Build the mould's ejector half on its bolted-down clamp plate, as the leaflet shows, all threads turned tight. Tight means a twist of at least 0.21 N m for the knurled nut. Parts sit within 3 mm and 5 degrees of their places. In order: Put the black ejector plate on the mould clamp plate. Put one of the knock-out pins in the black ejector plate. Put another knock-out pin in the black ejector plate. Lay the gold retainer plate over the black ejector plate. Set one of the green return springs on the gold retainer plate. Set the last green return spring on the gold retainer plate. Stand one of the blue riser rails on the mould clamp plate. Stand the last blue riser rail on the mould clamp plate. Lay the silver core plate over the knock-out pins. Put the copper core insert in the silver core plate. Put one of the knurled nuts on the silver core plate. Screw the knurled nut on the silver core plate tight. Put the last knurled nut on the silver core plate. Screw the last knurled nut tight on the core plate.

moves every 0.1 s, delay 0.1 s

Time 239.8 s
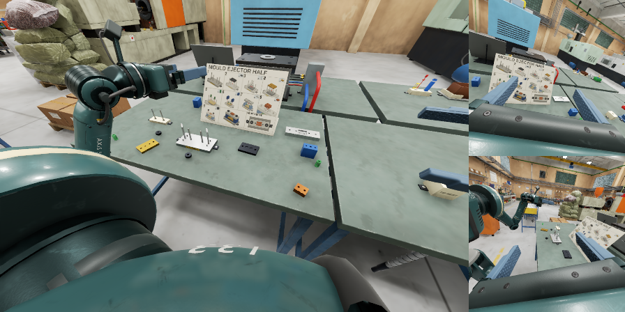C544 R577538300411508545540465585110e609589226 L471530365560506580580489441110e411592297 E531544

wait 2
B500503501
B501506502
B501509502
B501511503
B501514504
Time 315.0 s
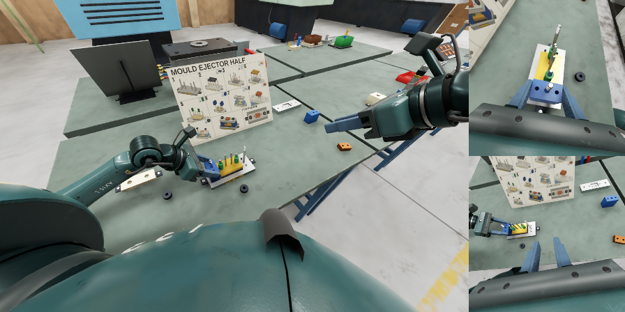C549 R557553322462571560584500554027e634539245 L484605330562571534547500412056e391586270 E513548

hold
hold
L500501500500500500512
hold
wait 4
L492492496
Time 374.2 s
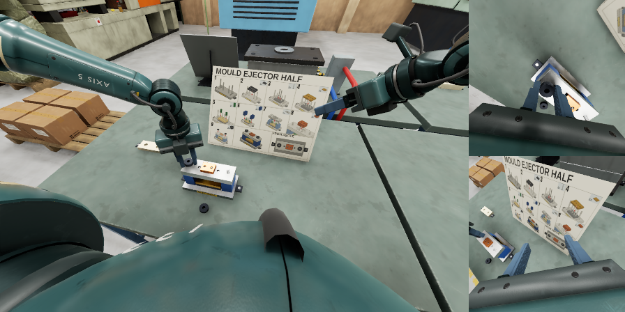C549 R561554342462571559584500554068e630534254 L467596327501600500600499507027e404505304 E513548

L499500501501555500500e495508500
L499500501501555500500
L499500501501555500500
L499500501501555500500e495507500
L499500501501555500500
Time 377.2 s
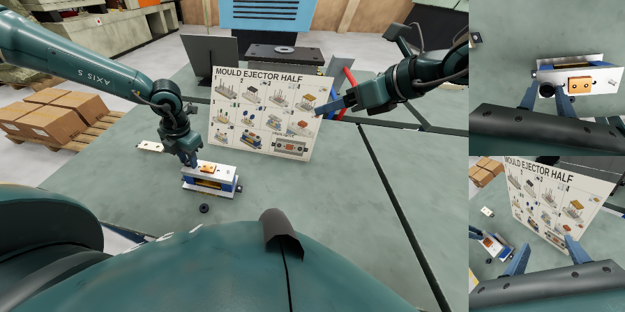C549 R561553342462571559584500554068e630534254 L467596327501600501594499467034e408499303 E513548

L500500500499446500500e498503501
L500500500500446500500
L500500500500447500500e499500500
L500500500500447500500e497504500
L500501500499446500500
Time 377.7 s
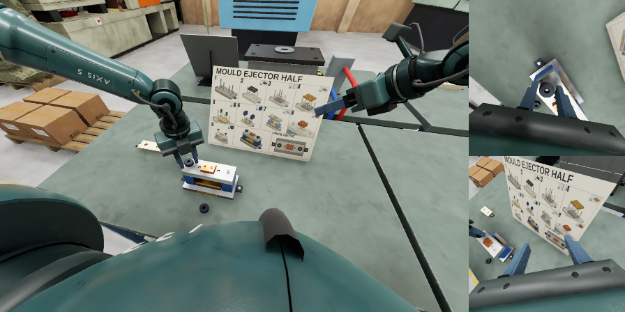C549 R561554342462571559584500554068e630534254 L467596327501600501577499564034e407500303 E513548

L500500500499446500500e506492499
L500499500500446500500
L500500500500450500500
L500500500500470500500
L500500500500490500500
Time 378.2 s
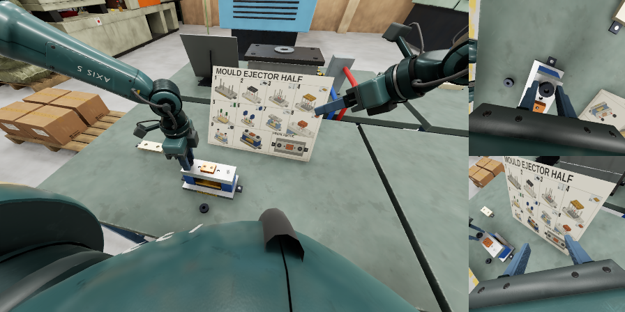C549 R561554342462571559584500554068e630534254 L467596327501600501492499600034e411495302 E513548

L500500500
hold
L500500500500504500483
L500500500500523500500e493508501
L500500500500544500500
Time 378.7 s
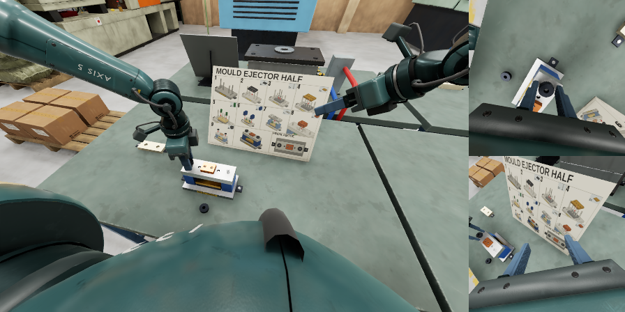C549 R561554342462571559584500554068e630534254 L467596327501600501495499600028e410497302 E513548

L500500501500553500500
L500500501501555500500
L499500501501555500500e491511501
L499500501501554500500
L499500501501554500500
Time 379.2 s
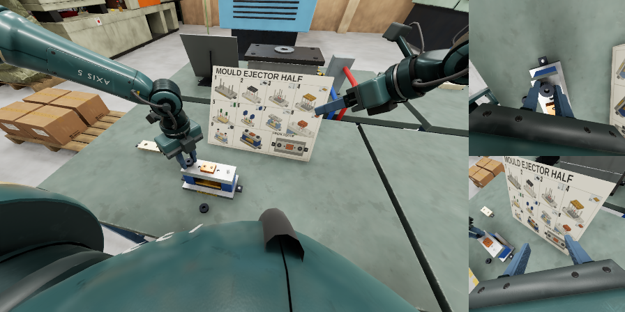C549 R561553342462571559584500554068e630534254 L467596327501600500582499558027e406502303 E513548

L499500501501555500500e493509501
L499500501501554500500
L499500501501555500500
L499500501501555500500e495508500
L499500501501555499500
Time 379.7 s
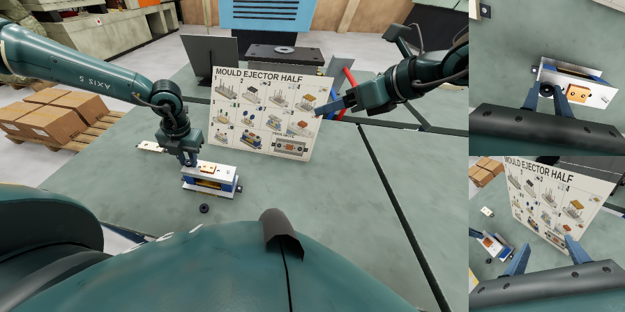C549 R561554342462571559584500554068e630534254 L467596327501600500591499458027e403506304 E513548

L499500501501555499500
L499500501501555500500e496506500
L499500501501554500500
L499499501501554500500
L499499501501555500500e502496499
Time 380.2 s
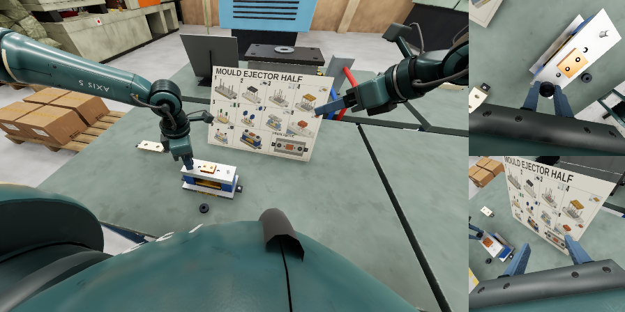C549 R561554342462571559584500554068e630534254 L467596327502600500509500400027e401509304 E513548

L499499501501554500500
L499499501501555500500
L499499501501555500500
L499499501501555500500e501497499
L499499501501554500500
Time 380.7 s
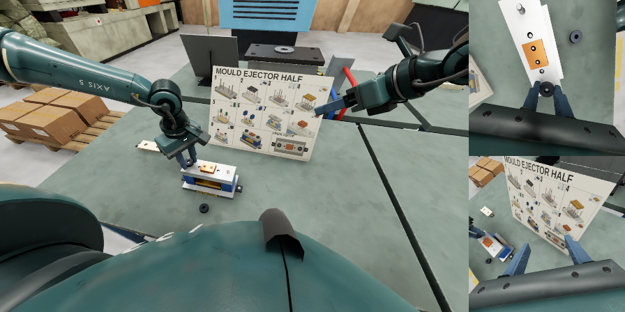C549 R561553342462571559584500554068e630534254 L467596327501600499419501442027e402508304 E513548

L499499501502555500500
L499499501501547499510
L499499501501508500507
L500500500500467500500
L501500500500449500500e502495500
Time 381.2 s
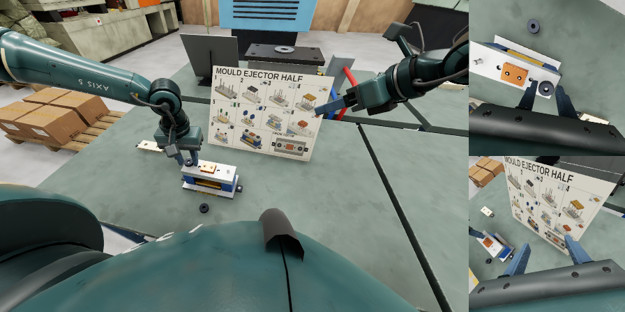C549 R561553342462571559584500554068e630534254 L467596327501600501400501493034e403507304 E513548

L500500500500446500500
L500500500500445500500
L500500500500445500500
L500500500500445500500e503495499
L500500499500445499500
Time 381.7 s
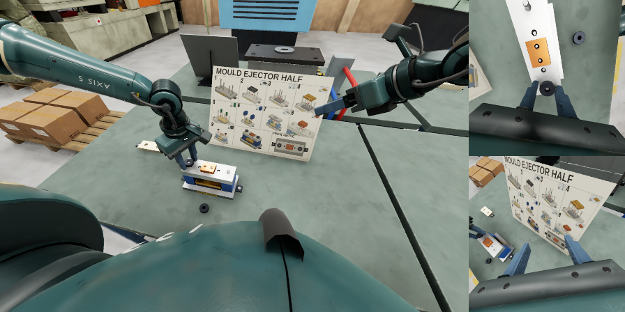C549 R561554342462571559584500554068e630534254 L467596327501600501455501411034e404504303 E513548

L500500500500446499500
L500500500499446500500
L501500500499445500500
L500500500500445500500e506492499
L500499500500446500500e499501500
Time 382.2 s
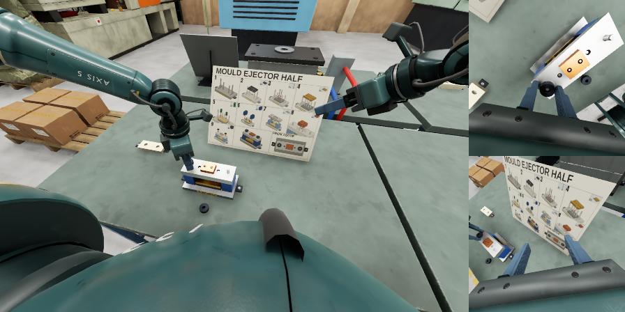C549 R561553342462571559584500554068e630534254 L467596327501600501554500416034e408499303 E513548

L500500500499445500500e498503501
L500501500499445500500
L500500500500446500500e500500500
L500499500500445500500e498502500
L500500500499445500500e501499500
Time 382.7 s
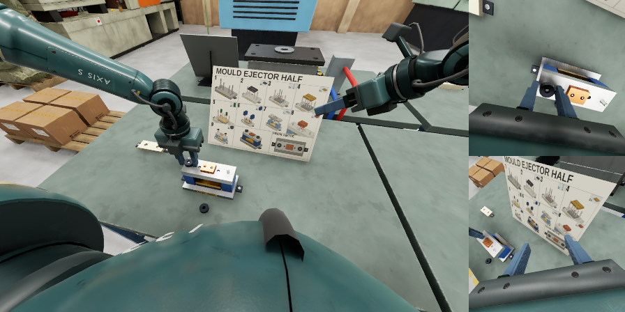C549 R561554342462571559584500554068e630534254 L467596327501600501600499505034e407500303 E513548

L500500500499445500500e499502500
L500500500500445500500
L499500500500446500500e503497500
L500500500500445500500e498503501
L500500500499445500500
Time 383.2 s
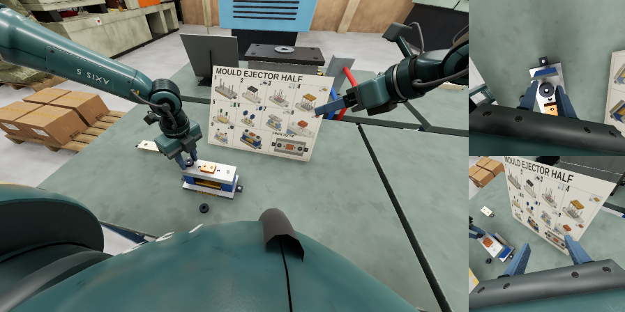C549 R561554342462571559584500554068e630534254 L467596327501600501546499589034e407500303 E513548

L500500500499450500500e505495500
L501500500500469500500
L500500500500489500500
hold
L500500500
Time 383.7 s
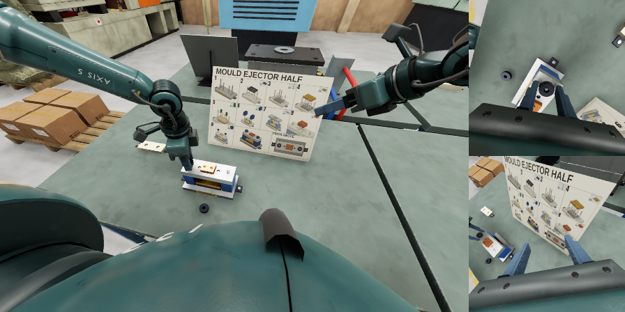C549 R561554342462571559584500554068e630534254 L467596327501600501488500599034e408499303 E513548

L500500500500504500483
L500500500500523500500
L500500500500544500500
L500500501501553500500e493510501
L500500501501555500500
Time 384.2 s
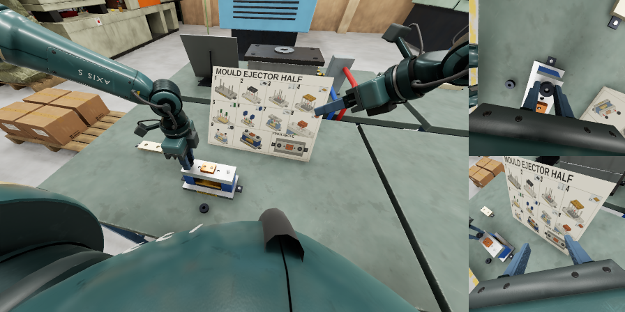C549 R561554342462571559584500554068e630534254 L467596327501600500533500595027e407501303 E513548

L500500501501555500500
L500500501501555500500e493509501
L499500501501554500500
L499500501501554500500
L499500501501555499500e494507499
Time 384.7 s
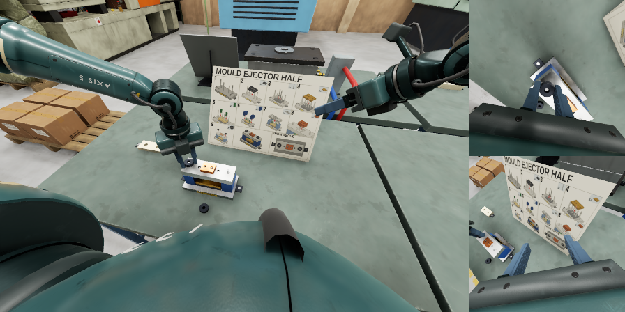C549 R561554342462571559584500554068e630534254 L467596327501600500598499520027e404505304 E513548

L499500501501555499500
L499500501501555500500e495508500
L499500501501555500500
L499500501501555500500
L499500501501554500500e501497499
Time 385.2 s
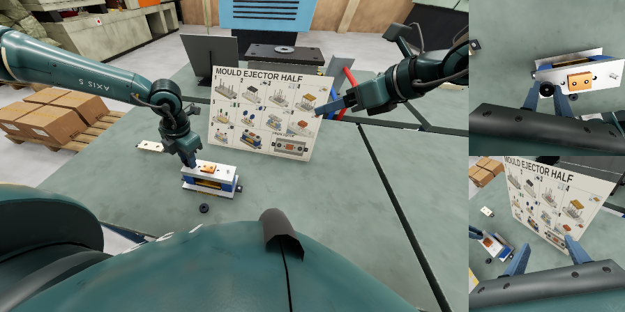C549 R561553342462571559584500554068e630534254 L467596327501600500566499425027e402509304 E513548

L499500501501554500500
L499500501501555500500
L499500501501555500500
L499500501501554500500
L499500501501554500500e501496499
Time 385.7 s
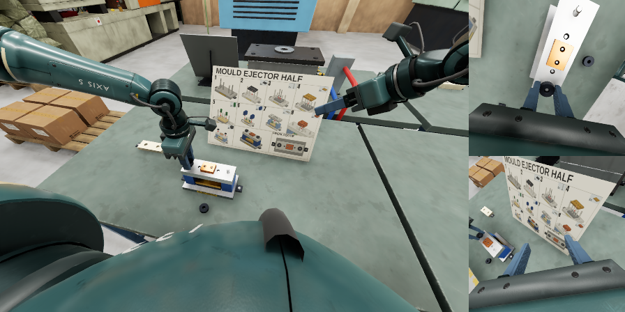C549 R561553342462571559584500554068e630534254 L467596327501600500468500405027e402509304 E513548

L499500501501555500500
L499500501501555500500
L499499501501554500500
L499499501501554500500
L499499501501547499510e501496499
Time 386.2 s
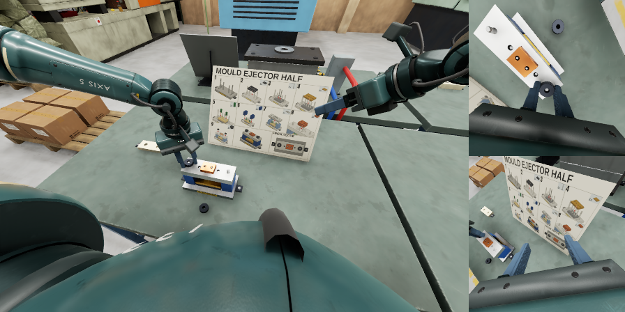C549 R561553342462571559584500554068e630534254 L467596327501600500402501480027e402509304 E513548

L499499501501509499507
L499500501501467500500
L500500500500449500500
L501500500499446500500
L501500500500446500500e504494499
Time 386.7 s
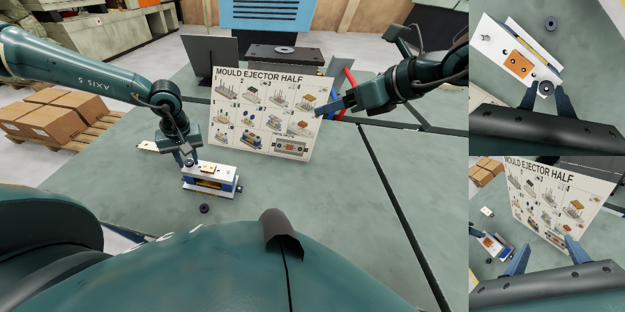C549 R561554342462571559584500554068e630534254 L467596327501600501411501454034e404505304 E513548

L500500500500446500500
L500500499500446500500
L500500500500445500500
L500500500499445500500
L500500500500446499500e503495499
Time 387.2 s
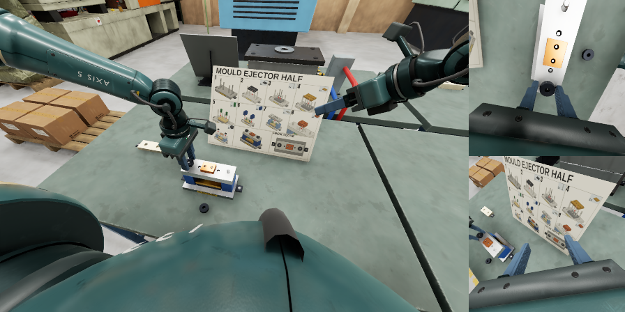C549 R561553342462571559584500554068e630534254 L467596327501600501495501400034e408500303 E513548

L500500499500446500500e497503500
L500500500499445500500
L500500501499445500500e499501500
L500500500500445500500e497502500
L500500499500446500500
